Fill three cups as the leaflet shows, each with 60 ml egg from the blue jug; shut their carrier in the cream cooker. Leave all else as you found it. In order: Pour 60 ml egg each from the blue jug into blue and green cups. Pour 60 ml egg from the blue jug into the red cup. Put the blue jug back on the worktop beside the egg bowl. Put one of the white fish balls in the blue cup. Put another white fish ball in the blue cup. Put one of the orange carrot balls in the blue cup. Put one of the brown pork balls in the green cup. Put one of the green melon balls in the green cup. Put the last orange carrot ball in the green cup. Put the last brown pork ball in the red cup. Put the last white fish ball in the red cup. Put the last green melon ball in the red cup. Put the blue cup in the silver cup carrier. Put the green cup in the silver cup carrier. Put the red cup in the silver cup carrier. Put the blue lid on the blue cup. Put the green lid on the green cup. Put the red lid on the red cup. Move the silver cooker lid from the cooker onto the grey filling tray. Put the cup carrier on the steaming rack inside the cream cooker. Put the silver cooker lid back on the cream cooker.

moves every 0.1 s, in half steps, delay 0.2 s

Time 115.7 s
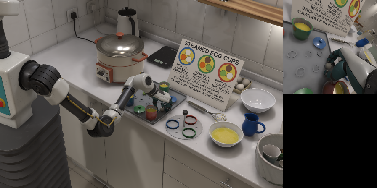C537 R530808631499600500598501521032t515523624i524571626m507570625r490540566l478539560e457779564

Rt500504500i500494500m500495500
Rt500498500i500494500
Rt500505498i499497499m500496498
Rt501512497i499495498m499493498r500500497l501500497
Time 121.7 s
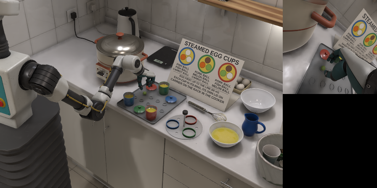C537 R508798667500600500574500567032t515523624i524570625m507571626r490540566l479539559e445779592

R496528498
R496512498500500500500
hold
R498496500
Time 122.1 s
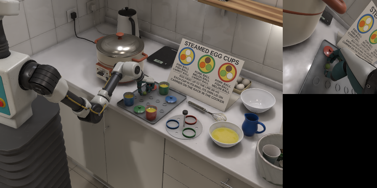C537 R508807667500600500574500567032t515523624i524570625m507571626r490540566l479539559e443781590

hold
Rt500505500i500495500m499493500
Rt500501500i500499500m499498499
Rt500507499i499497500m500496499r500500499l500500499
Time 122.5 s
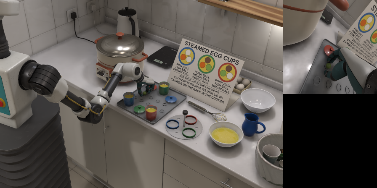C537 R508808667500600499574500567032t515523624i524570625m507571626r490540566l479539559e443781590

Rt500504500i500496500m500495500r500501500l500500501
Rm500496500
Rt500502500i500496500m500496500r500500501
Rt500503500i500496500m500497500
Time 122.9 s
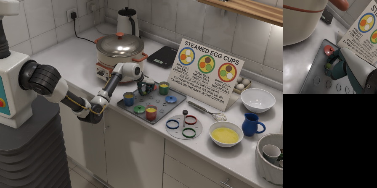C537 R508808667500600499574500567021t515529624i524566625m506565625r490540565l479539559e443781590

Rt500503500i500496500l500500499
Rt500501500i500499500m500499500
Rt500507498i499497499m500497498r500500498l500500498
Rt501514496i499494498m500494497r500500497l501500497
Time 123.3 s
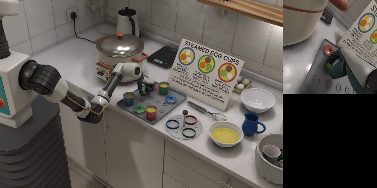C537 R508808667500600500574500567016t515531624i524562625m506561625r490540566l479539560e443781590

Rt501516495i499493498m500492497r500500497
R496492500i499492497m499491497r500500497l501501497
R496468500t501515495i498491497r500500497
R498442498m499491496r500500497l500500498
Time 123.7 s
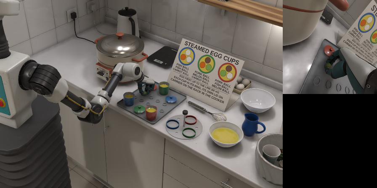C537 R508808667500600499574500567013t515533624i524561625m506561625r490540564l479539557e443781590

R501416488500504500500t502515495r500500497l500500498
R502408472500508500500
R506430440500516500500r500501497l500501498
R512462409500526500500
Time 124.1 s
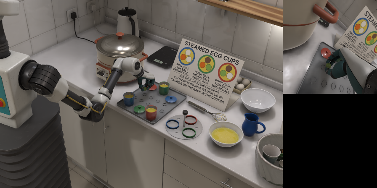C537 R508798666500600500575500566012t515533624i523561625m505560625r491540560l479540554e445779591

R516484391500532500500
R516492387500534500500t501515495r499501499l500501499
R514496389500534502500
R514496389500534502500
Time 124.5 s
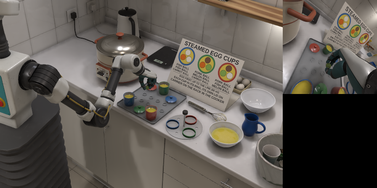C537 R511788649500600500585500552012t516533624i523561625m505560625r491541557l479541552e452780578

R515498395500530500500r500501499
R513504403498528500500
R506518436498518502500
R502530468500510500500
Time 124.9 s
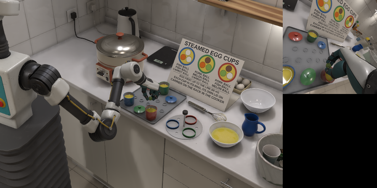C537 R515788625500600501595499530012t515533624i523561625m505560625r490542557l478541551e462775551

R499524492500504500500
hold
hold
hold
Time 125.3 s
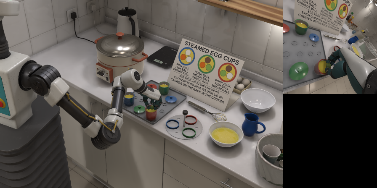C537 R516793616500600500598500521012t515533624i523561625m505560625r490542556l478542551e465769538

Rt500511497i499494498m500495498
Rt500504499i500498499m500498499
Rt500499500i500501500m500501500
Rt500497500i500503500m500503500
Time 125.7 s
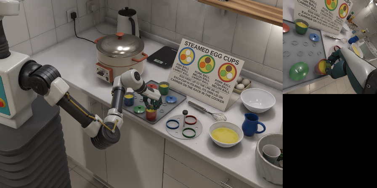C537 R516793616500600500598500521012t515533624i523561625m505560625r490542556l478542551e465769538

Rt500495500i500505500m500505500
Rt500483500i500517500m500518500r500500503l500499502
Rt500473500i500527500m500527500r500499504l500498505
Rt500478500m501522500r500498507l500499504
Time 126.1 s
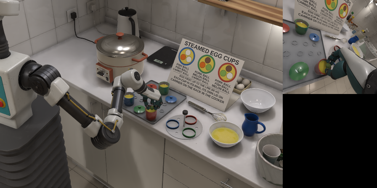C537 R516793616500600500598500521019t515529624i524564625m505563625r490542556l478542551e465769538

Ri500511500
Rr500499505l500500502
Rr500500502
Rr500500502
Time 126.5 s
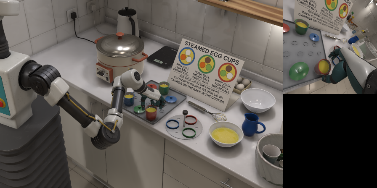C537 R516793616500600500598500521071t515504624i524590625m506590625r490540563l478540556e465769538

R498494502l501500502
R493482508500496500500
R485470515500490500500
R472474528500480500500l500499501
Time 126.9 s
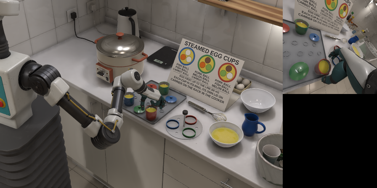C537 R516793616500600500598500521073t515502624i524591626m506591625r490540566l478540558e465769538

R461486541500472500500
R454492551500466500500
R450492555500462500500
R450494553500462500500
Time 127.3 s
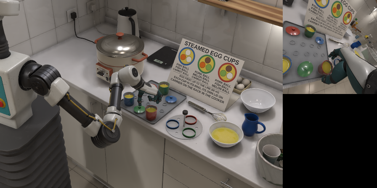C537 R511789621500600500594500534073t515502624i524591626m506591625r490540566l479539560e464772542

R450494553500462500500
R450494553500462500500
R450492553500464500500
R452494551500464500500
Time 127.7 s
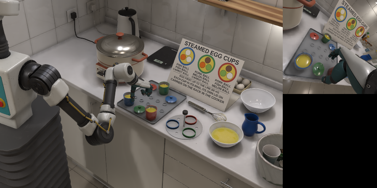C537 R501788633500600500580500559073t515502624i524591626m506591625r490540566l478539560e456780553

R455494547500466500500
R461494539500472500500
R472494528500480500500
R485496513500490500500
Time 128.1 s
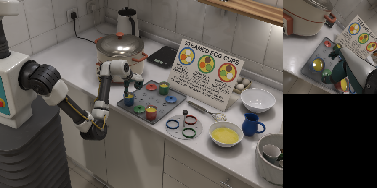C537 R491787643500600499562501578073t515502624i524591626m506591625r490540566l478539560e448785566

hold
hold
hold
hold
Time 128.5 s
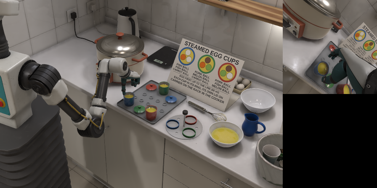C537 R488787647500600499554501584073t515502624i524591626m506591625r490540566l478539560e446786570

R496512500
R496528500502498500500
R496542500
R496546498
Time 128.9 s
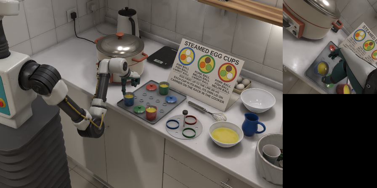C537 R488788647500600499555501584073t515502624i524591626m506591625r490540566l478539560e445786569

R496540498
R496528500
R496514500
hold
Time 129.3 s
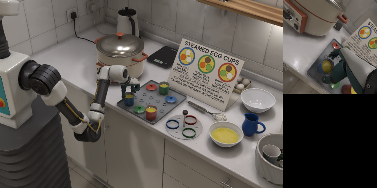C537 R487798647500600500554500584073t515502624i524591626m506591625r490540566l478539560e442788565

hold
hold
Rt500512500i500489500m500488500
hold
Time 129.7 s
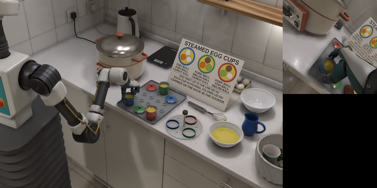C537 R487800647500600500554500584073t515502624i524591626m506591625r490540566l478539560e441789564

Rt500511500i500489500m500489500
Rt500501500i500501500m500499500
Rt501511499i499497500m500496499r500501498l500501498
Rt501521497i499492499m500491498r500500497l501500497
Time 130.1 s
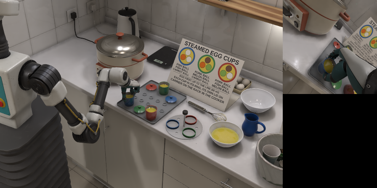C537 R487800647500600500554500584054t515512624i524581626m506581626r490540566l478539560e441789564

Rt501524496i499489499m500489497r500500497l501501497
Rt501526495i499486498m499485497r500500497l501501497
R498490502i499486498r500500497
R500478502t502526495r500500497l500500498
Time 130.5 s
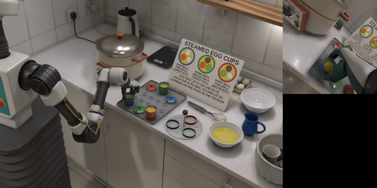C537 R487800647500600500554500584052t515514624i524581626m506581625r490540563l479539557e441789564

R500466502r500500497l500500498
R498460500
R498460500m500486496r500501497l500501498
R498464500
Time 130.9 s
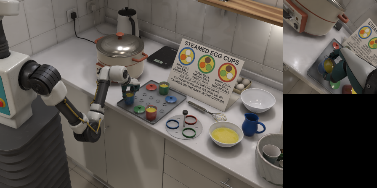C537 R487796647500600500554500584052t515513624i524580625m506580625r490540560l479540554e442788565

R498476500
Rt501527494r499501499l500501499
hold
hold
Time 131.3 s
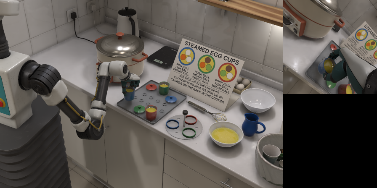C537 R487790647500600500554500584052t515513624i524580625m506580625r490541557l478541552e445786567

R498478500t501526495r500502499
R500462500
R506452498500498500500
R518450497500494500500t500524495i499488498m500487497
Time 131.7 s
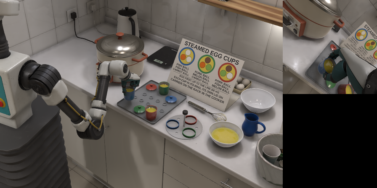C537 R488789647500600500554500584051t515513624i524580625m506580625r490542556l478542551e446786568

R537458492500488500500t500524496i499489499
R553474490500482500500
R571486485500476500500t501523496m500488497
R585492482500470500500
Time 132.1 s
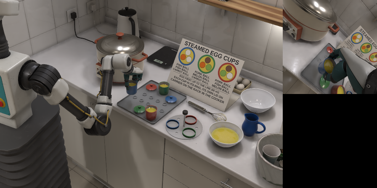C537 R492780646500600500550500587052t514513624i524579625m506580625r490543556l478542551e456780567

R592494478500468500500
R590496474502468500500
R585494466502468500500t502524496m500487497
R577494453502466500500
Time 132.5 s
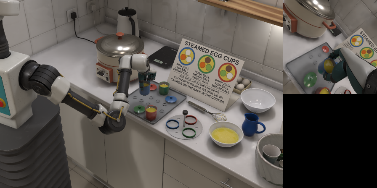C537 R510779642500600499531501595052t514513624i524579626m506580625r490543556l478542551e472765555

R566494442502466498500
R559496430500466498500
R548494421500468500500
R540494415500468500500
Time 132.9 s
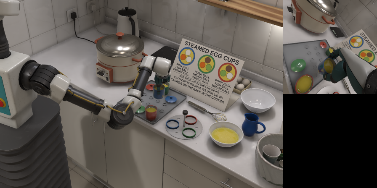C537 R527779633500600500506500600052t514513624i524579626m506580625r490543556l478542551e480752549

R534494412500468500500
R528498416500470500500
R521506431500476500500
R514518447500480500500
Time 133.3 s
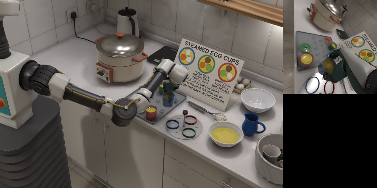C537 R537779616500600500482500598052t515513624i524579626m506580625r490543556l478542551e484741542

R508532464500488500500
R504542478498494500500
R499546490498496500500
R496544498
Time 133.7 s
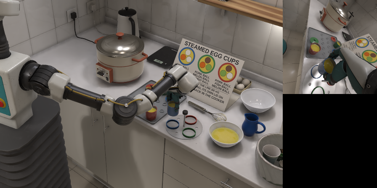C537 R542783604500600500468499595052t515513624i524579626m506580625r490543556l478542551e484738540

R496536500
R496528500
R496512500
hold
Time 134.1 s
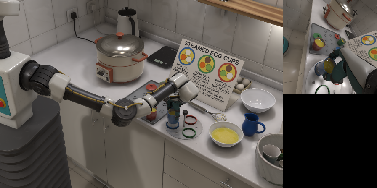C537 R542793603499600500466500594052t515513624i524579626m506580625r490543556l478542551e483743543

hold
hold
hold
hold
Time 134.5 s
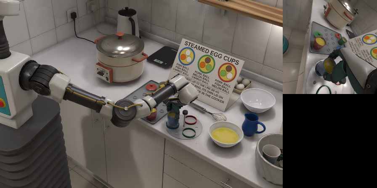C537 R542796603500600500466500594052t515513624i524579626m506580625r490543556l478542551e483744544

R494496498
R494494498
hold
hold
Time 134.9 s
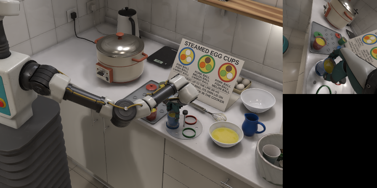C537 R542796603500600500466500594052t515513624i524579626m506580625r490543556l478542551e483744544

hold
R496498500t503524496i499489498
R496500502
R496502502500500498500
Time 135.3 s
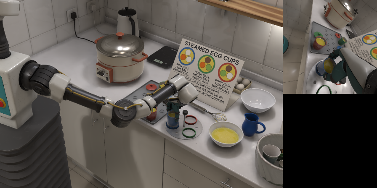C537 R542795602500600500466500594052t515513624i524579626m506580625r490543556l478542551e483744543

R496504502
R496504500t501525496
R498504500
R498504500
